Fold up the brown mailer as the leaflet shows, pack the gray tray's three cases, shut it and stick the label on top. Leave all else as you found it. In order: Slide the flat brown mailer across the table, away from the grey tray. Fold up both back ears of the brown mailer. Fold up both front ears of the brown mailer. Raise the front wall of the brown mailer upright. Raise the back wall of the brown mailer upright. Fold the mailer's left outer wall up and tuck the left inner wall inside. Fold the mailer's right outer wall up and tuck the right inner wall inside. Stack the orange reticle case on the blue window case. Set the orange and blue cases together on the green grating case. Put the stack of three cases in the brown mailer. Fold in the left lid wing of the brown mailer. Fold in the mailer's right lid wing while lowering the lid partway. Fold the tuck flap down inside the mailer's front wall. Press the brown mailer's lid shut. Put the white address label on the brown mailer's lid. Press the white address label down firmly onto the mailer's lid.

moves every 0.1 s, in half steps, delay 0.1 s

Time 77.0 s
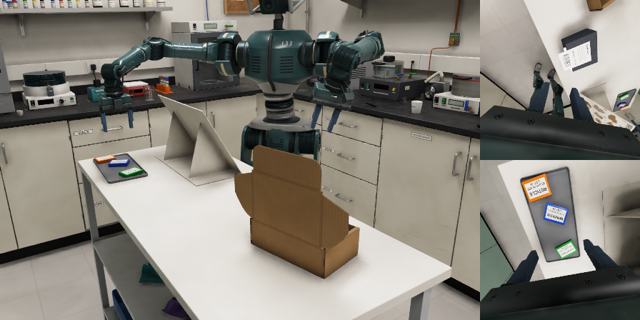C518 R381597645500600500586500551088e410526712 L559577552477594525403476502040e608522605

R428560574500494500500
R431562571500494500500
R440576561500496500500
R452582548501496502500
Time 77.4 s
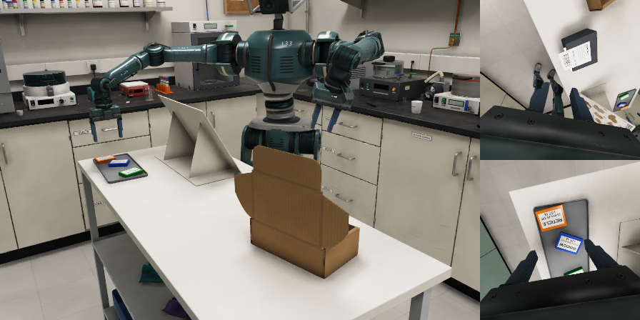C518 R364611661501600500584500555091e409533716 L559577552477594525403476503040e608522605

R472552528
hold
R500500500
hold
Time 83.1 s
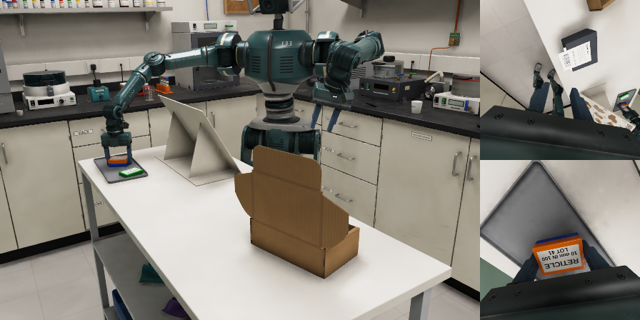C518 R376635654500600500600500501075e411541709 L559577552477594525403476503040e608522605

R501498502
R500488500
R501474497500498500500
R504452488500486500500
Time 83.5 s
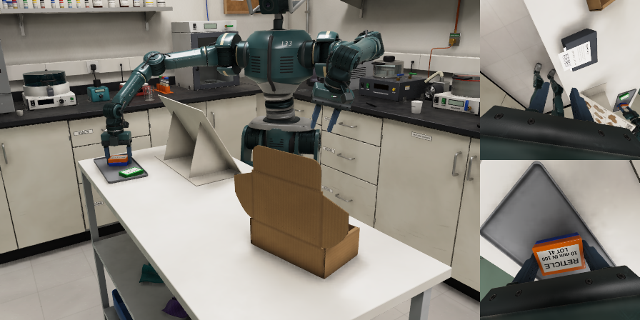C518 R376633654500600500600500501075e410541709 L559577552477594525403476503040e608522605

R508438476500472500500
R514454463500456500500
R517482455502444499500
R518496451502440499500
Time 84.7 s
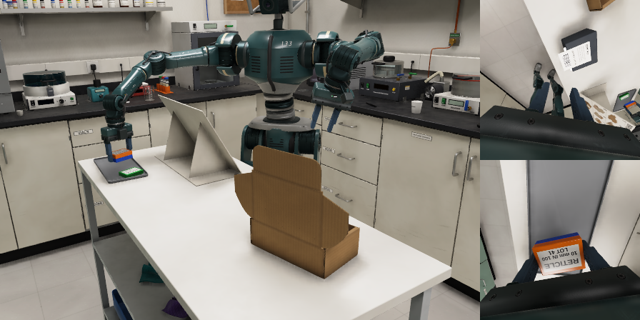C518 R383622635500600500567500574075e413539698 L559577552477594525403476503040e608522605

R535506468
R541508461
R538512464e511500472
R532524471e512504470
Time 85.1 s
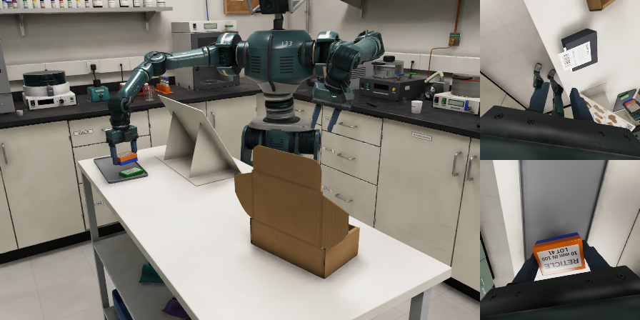C518 R390624629500600500567500574075e414540694 L559577552477594525403476502040e608522605

R522532479
R513530489
R503520497500500500510
R500510500500500500507
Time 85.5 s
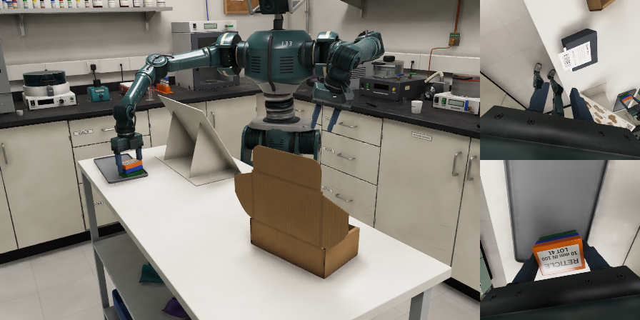C518 R395630625500600500567500574075e417542689 L559577552477594525403476503040e608522605

hold
hold
R499500503
R496508506
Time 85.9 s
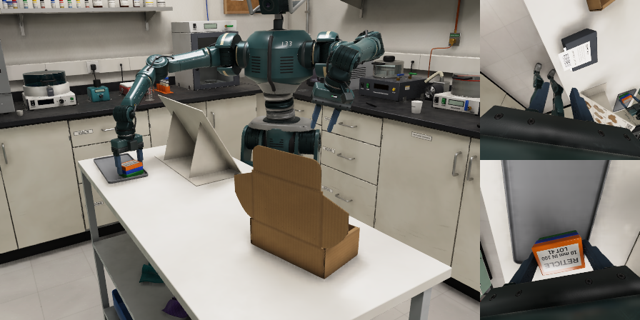C518 R395631625500600500567500574082e417543688 L559577552477594525403476503040e608522605

R492516507
R492518507
R494516507
R495508504
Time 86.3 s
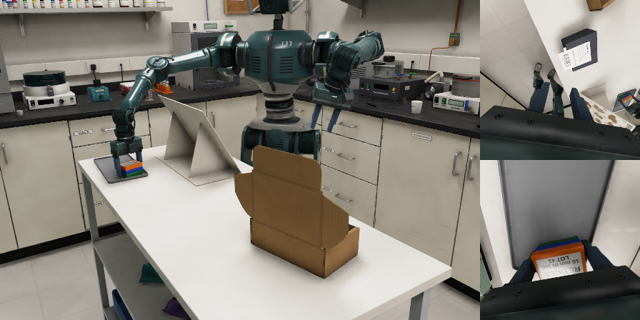C518 R393634626500600500567500574082e417544688 L559577552477594525403476503040e608522605

R498502501
hold
R500500500500500500494
R500500500
hold
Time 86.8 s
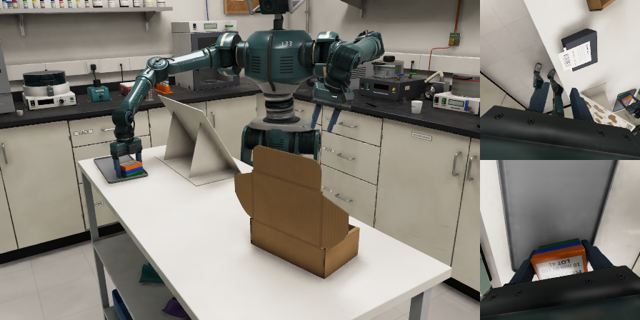C518 R393635627500600500567500574080e417545688 L559577552477594525403476503040e608522605

R500500500500500500493
hold
hold
R500498500
R500488500
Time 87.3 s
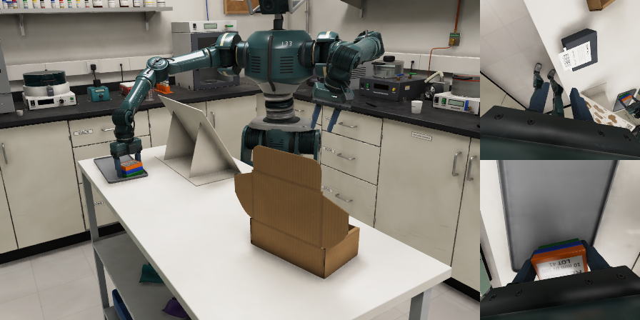C518 R393635627500600500567500574075e417545688 L559577552477594525403476503040e608522605

R500474500
R500456500
R500446500
R500462500
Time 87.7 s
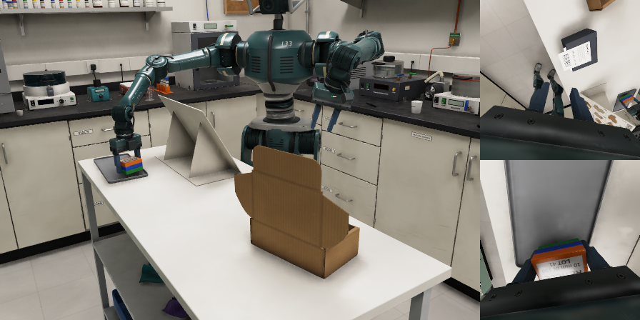C518 R393630627500600500567500574075e416542690 L559577552477594525403476503040e608522605

hold
hold
hold
hold
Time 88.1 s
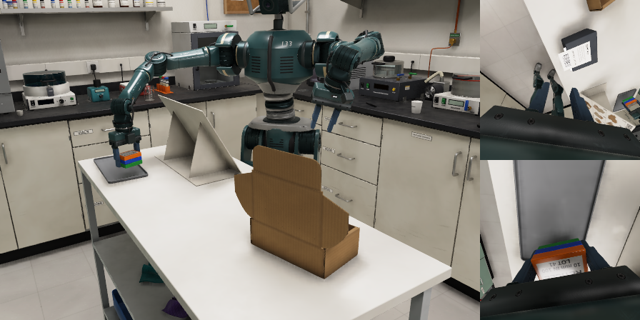C518 R393625627500600500567500574075e415540692 L559577552477594525403476503040e608522605

R508460493500498500500 L508522522500482500500
R518424485500494500500 L520544546500464500500
R542424469498488501500 L526552557501456502500
R563450457500482500500 L523550555501456502500
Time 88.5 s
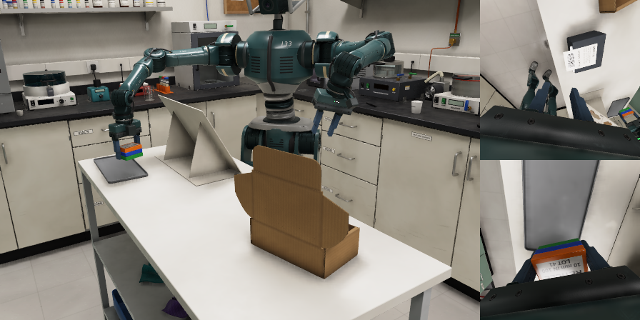C518 R396615624500600500565500576075e414536693 L562583559474594520404476486040e618523607

R572470447502478499500 L520552554502458499500
R574480442500476500500e521486454 L519548551502460499500
R579482442500474500500e526484450 L513528534501474502500
R578480445500474500500
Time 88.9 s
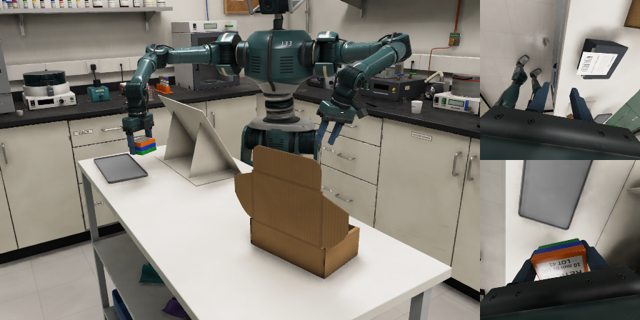C518 R412608613500600500551500586075e418532686 L566594570468594512413476457040e635525614

R577482443500476500500
R569484446499478498500
R547490467499486498500 L500500500
hold
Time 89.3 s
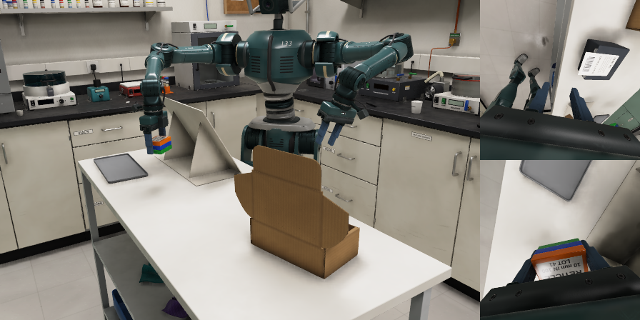C518 R428604601500600500534500594075e424530675 L566594570468594512414476456040e637525616

hold
R498500501
hold
hold
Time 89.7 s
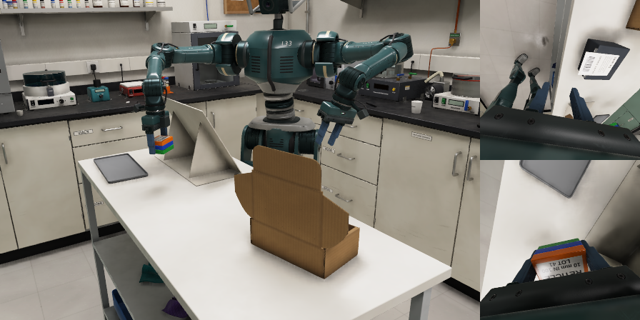C518 R429604601500600500534500594075e425530674 L566594570468594512414476456040e637525616

hold
L503500501
hold
hold
hold
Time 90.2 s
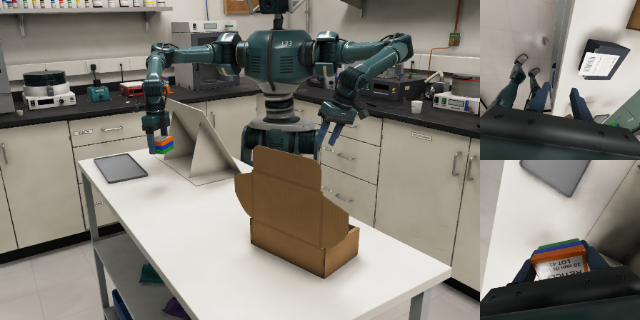C518 R429604601500600500534500594075e425530674 L567594570468594512414476456040e637525616

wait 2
B501502499
B501504498
B502505498
R502498499 B503505498
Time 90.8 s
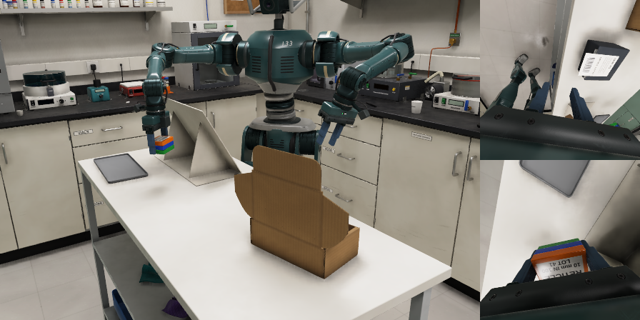C518 R429604601500600500535500594075e426530673 L567594570468594512413476456040e637525615

B503506497
B503507496
B504508496
B504509496
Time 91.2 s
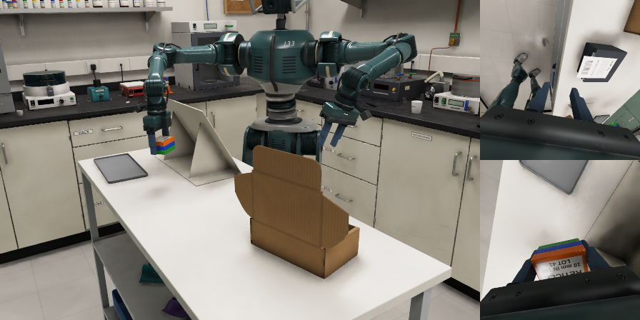C518 R430604600500600500536500593075e427530672 L568594567468594512413476457040e638525612

B504509496
B504509496
B504509496
B504509496
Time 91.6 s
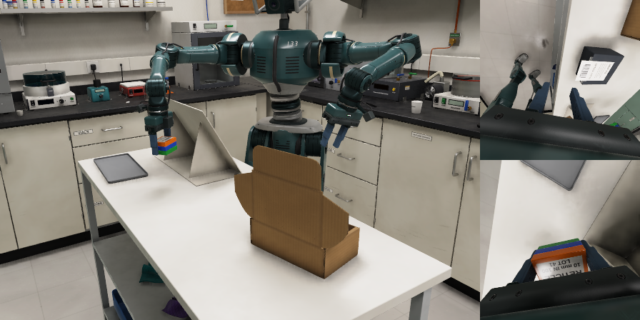C518 R432604598500600500537500593075e430530671 L569594564468594512412476458040e640525608

B504509496
B504509496
B504508496
B503507496
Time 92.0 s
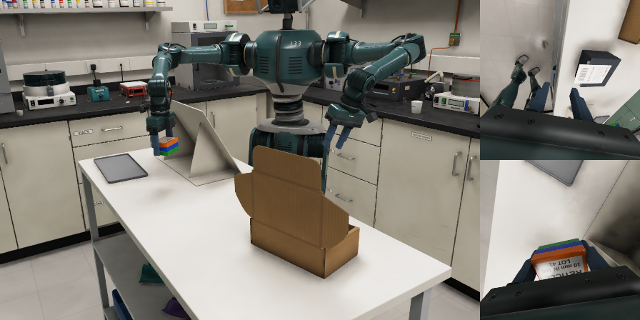C518 R434604596500600500538500593075e433530669 L570594560468594513412476459040e642525603

B503506497
L500498500 B502505498
B502503498
B501502499
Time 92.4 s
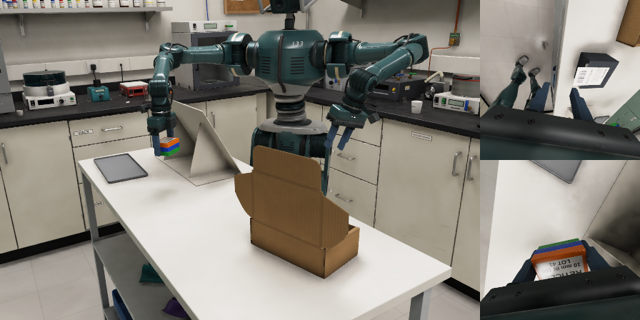C518 R435604595500600500539500592075e434530668 L571594558468594513412476460040e643525600

hold
B500501500
B501502499
B501503499
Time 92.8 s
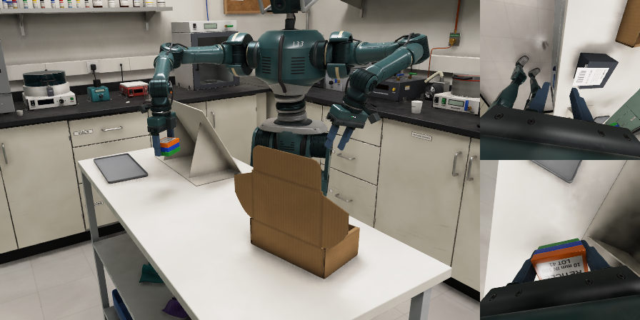C518 R435604595500600500539500592075e435530668 L571594558468594513412476460040e643525600

B502504498
B502505497
B503506497
B503507497
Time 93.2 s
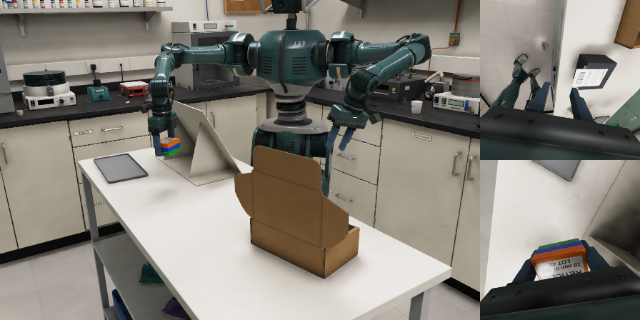C518 R435604594500600500539500592075e436530667 L571594556468594513411476461040e644525598

B504507497
B504508496
B504509496
B504510495
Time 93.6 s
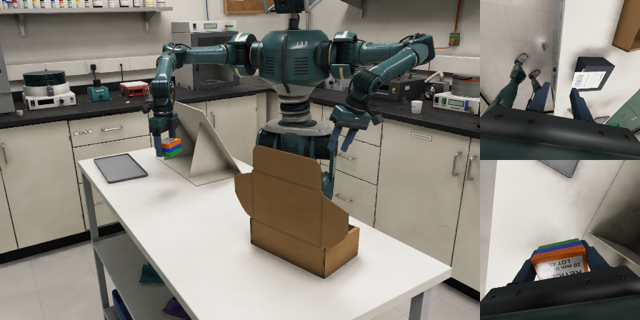C518 R437604593500600500540500591075e438530666 L572594553469594514411476462040e645525594

B504509495
B504509496
B504509496
B504509496
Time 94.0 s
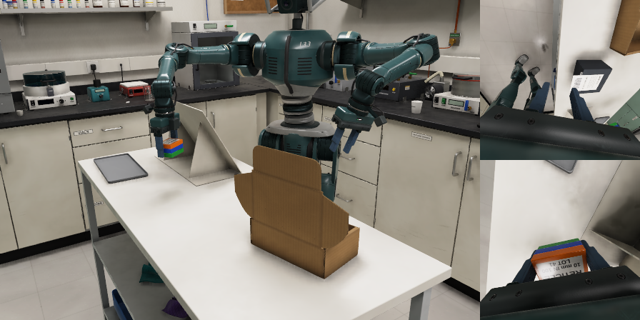C518 R438604591500600500542500591075e440530664 L573594550469594514410476463040e647525590

B504508496
B503507497
B503506497
B503505497
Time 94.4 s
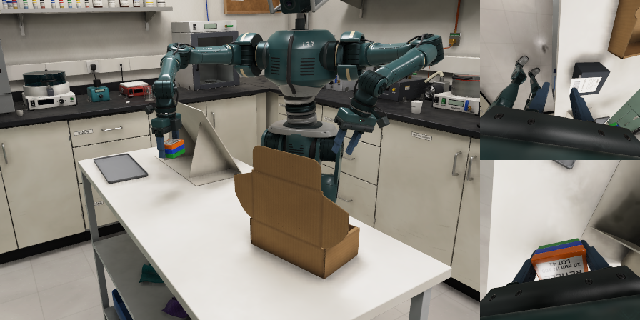C518 R440604589500600500543500590075e443530662 L574594546469594515410476464040e648525586

B502505498
B501504499
hold
hold
